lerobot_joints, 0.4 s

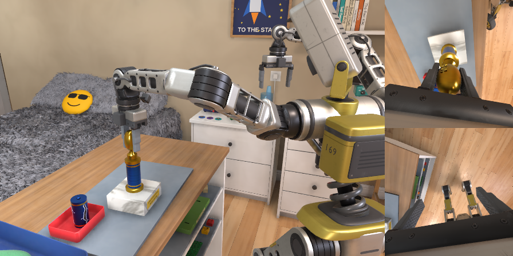R joints 131 4 -99 72 -49 98 -113, 402 29 326, 0 0 -100, 0 -100 0, 110. L joints 47 134 -59 91 118 -87 89, 136 631 214, 0 0 -100, -82 -58 0, 40. Torso joints 314. Base. Camera -721 622 568, 92 -20 -34, -21 -98 0
{"right_j1.pos": 131.2, "right_j2.pos": 4.4, "right_j3.pos": -99.4, "right_j4.pos": 71.7, "right_j5.pos": -49.2, "right_j6.pos": 97.8, "right_j7.pos": -113.3, "right_grip.pos": 100, "left_j1.pos": 47.1, "left_j2.pos": 134.3, "left_j3.pos": -59.4, "left_j4.pos": 91.2, "left_j5.pos": 118.2, "left_j6.pos": -86.9, "left_j7.pos": 89.3, "left_grip.pos": 36, "t1.pos": 314.4, "forward.pos": 0.0, "left.pos": 0.0, "turn_left.pos": 0.0}

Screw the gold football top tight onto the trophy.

{"right_j1.pos": 131.2, "right_j2.pos": 4.4, "right_j3.pos": -99.4, "right_j4.pos": 71.7, "right_j5.pos": -49.2, "right_j6.pos": 97.8, "right_j7.pos": -113.3, "right_grip.pos": 100, "left_j1.pos": 54.8, "left_j2.pos": 131.0, "left_j3.pos": -58.9, "left_j4.pos": 90.7, "left_j5.pos": 112.4, "left_j6.pos": -92.9, "left_j7.pos": 41.3, "left_grip.pos": 1, "t1.pos": 314.4, "forward.pos": 0.0, "left.pos": 0.0, "turn_left.pos": 0.0}
